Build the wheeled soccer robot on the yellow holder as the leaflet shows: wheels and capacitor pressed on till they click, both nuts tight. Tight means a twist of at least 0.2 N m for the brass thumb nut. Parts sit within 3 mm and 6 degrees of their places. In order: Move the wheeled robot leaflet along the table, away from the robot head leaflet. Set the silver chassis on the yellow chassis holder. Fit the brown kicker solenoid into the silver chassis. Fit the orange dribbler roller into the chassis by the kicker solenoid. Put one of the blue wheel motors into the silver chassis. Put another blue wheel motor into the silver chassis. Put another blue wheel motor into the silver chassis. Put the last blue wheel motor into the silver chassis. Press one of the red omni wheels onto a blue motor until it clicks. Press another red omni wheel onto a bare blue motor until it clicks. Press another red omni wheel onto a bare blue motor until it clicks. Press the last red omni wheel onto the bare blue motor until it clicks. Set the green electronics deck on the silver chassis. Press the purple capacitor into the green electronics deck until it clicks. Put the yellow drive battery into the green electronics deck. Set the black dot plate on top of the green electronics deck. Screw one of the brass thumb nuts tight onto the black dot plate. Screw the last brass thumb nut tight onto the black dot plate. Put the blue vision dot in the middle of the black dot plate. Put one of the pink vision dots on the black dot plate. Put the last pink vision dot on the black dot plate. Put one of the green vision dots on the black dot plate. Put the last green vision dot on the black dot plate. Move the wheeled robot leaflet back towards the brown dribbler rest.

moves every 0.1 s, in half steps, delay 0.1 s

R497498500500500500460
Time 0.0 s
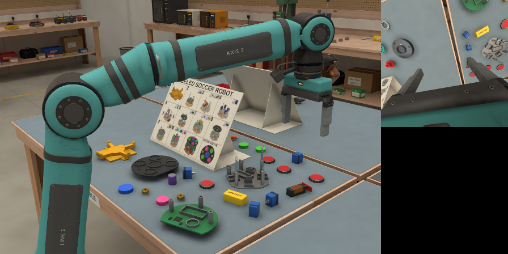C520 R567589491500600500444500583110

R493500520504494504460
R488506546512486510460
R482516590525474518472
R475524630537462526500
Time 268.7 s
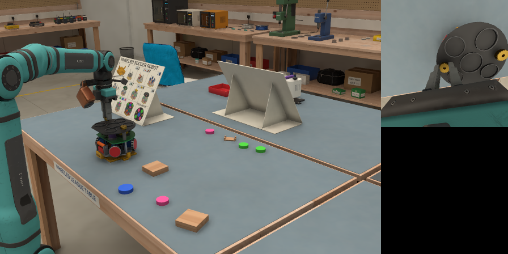C520 R411632652500600500562500421021

hold
R499498496500508500500
R499498496499544499500
R499498496499586499500
R499498496499620499500
R499498496500636500500
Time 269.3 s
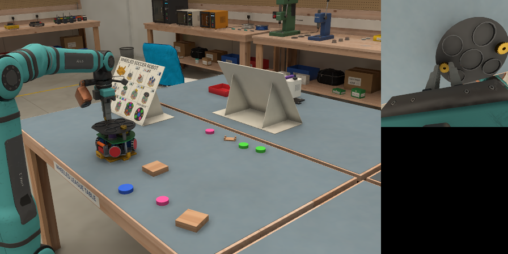C520 R411632652500600500545500411021

R499498496500644500500
R499498496500646500500
R499498496500648500500
R500498497500648500500
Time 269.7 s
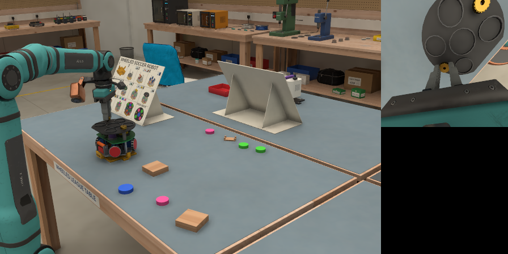C520 R411632652500600499469499405021

R500498497500650500500
R500498497500650500500
R500498497500648500500
R500498497500648500500
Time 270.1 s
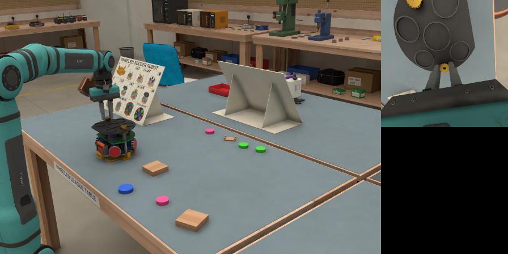C520 R411632652499600500409499460021

R500498497500648500500
R500498497500648500500
R500498497500646500500
R500498497499644499500
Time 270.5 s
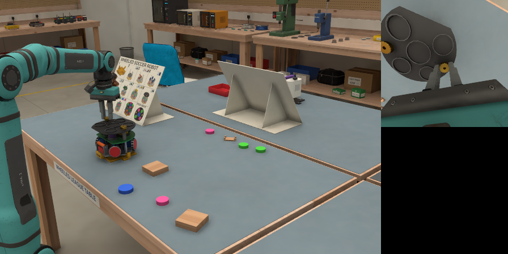C520 R411632652499600500409499541021

R500498497497642500500
R500498497497642500500
R500498497499642499500
R500498497499642499500
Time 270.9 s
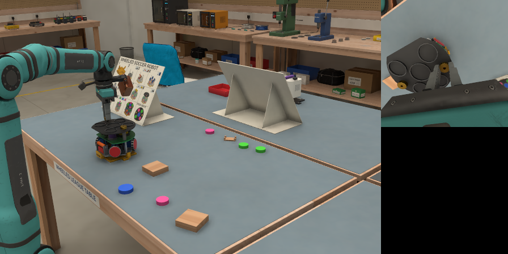C520 R411632652499600500467499594021

R500498497499640499500
R500498497499640499500
R502498496499640499500
R502498496497642500500
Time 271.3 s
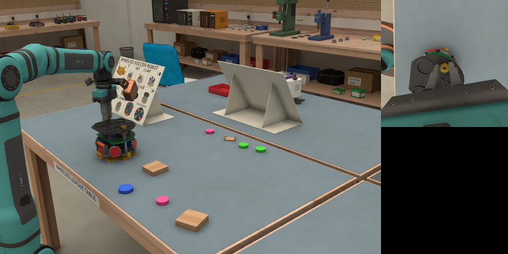C520 R411632652499600501545500589021

R502498496499642501500
R502498496499642501500
R500498497499628501500
R500498497497588500500
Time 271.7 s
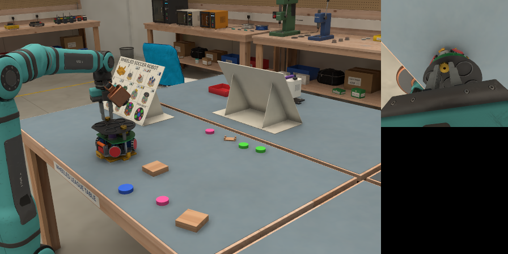C520 R411632652500600501595500530021

hold
hold
hold
R500498497500500500500
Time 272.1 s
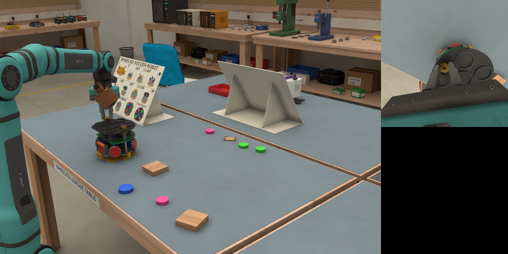C520 R411632652500600500600500492021

R502498496500500500512
R502498496500498500500
R500498497500494500500
R497498497500464500500
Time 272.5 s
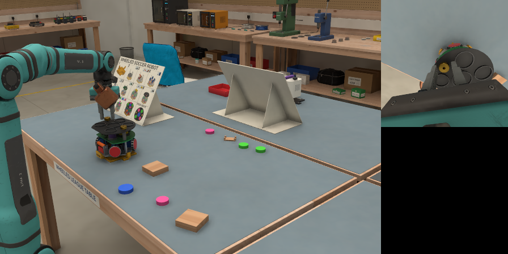C520 R412632652500600500600500491033

R497498497500420500500
R499498496500384500500
R500496497500366500500
R500496497500360500500
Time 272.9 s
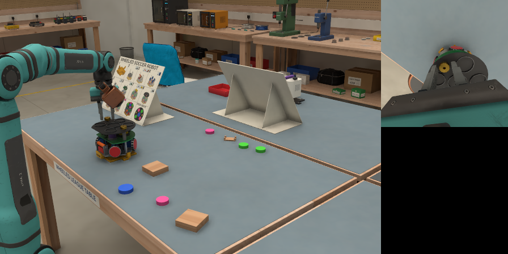C520 R411632652500600500597500525033

R499496499500358500500
R499498499501358499500
R500498497501358499500
R500498497501358499500
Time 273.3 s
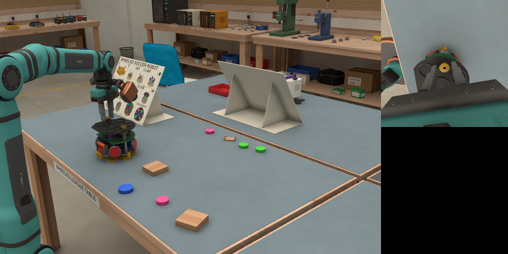C520 R411632652500600499549501587033

R500496497500358500500
R500496497500358500500
R500498497500358500500
R500498497500358500500
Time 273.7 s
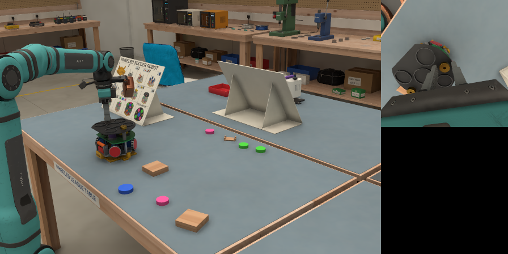C520 R411632652500600499471501596033

R499498496501358501500
R500496497501358501500
R500496497501358501500
R500498497500358500500
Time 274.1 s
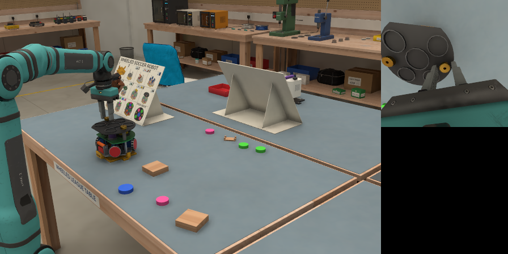C520 R411632652500600500411500546033

R499498499500358500500
R499498499500358500500
R499496499500358500500
R500498497500358500500
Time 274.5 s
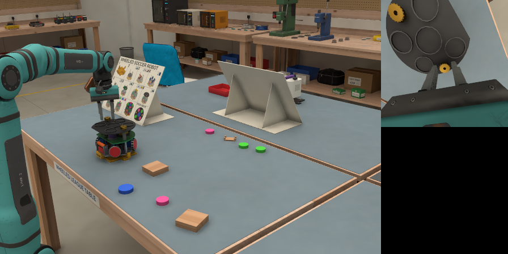C520 R411632652501600500406501467033

R500498497500358500500
R500498497500358500500
R500496497500358500500
R500496497500358500500
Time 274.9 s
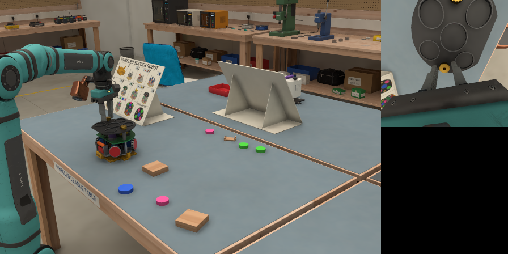C520 R411632652500600501458501409033

R500498497499358499500
R499498499499358499500
R499498499499358499500
R499496499499368499467
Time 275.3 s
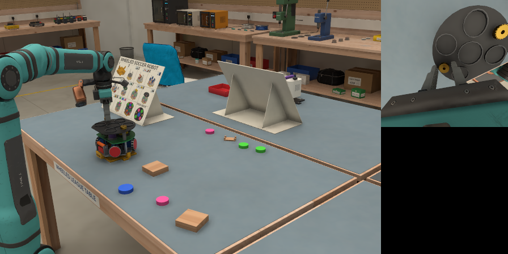C520 R411632652500600501537501407033

R500498497500410500500
R500498497500464500500
R499498496500536500500
R499498496500590500500
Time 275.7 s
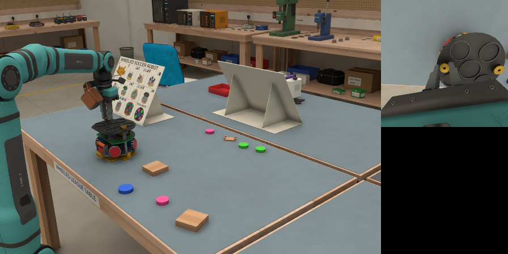C520 R411632652500600501582501442022

R499498496500626500500
R500498497500638500500
R500498497500642500500
R500498497500644500500
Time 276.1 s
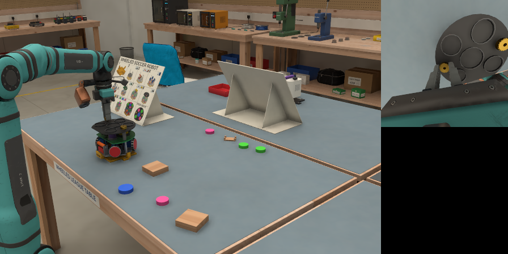C520 R411632652500600501537500407021

R500498497501644501500
R500498497501642501500
R500498497501642501500
R500498497500642500500
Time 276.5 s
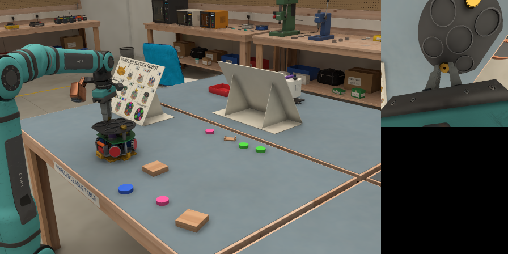C520 R411632652500600500458500409021

R500498497500642500500
R500498497500642500500
R500498497501642499500
R500498497501642499500
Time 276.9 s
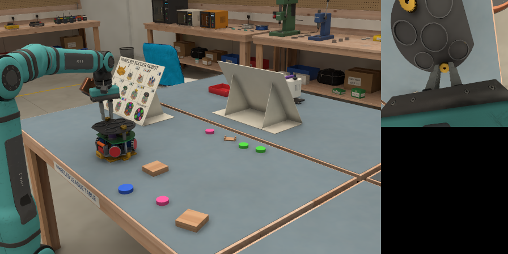C520 R411632652500600500406500467021

R500498497501642499500
R500498497500642500500
R500498497500642500500
R500498497500642500500
